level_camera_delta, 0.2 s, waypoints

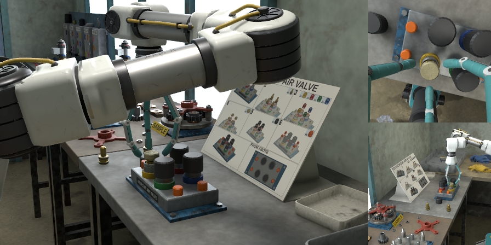R -77 329 1018, 0 100 0, 20 0 -98, 54, tips 0 -34 200, 29 17 200, -29 17 199. Camera 433, 0 25 97, 100 0 0

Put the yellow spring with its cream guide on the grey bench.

R500520500500500500501t500500500i500500500m500500500
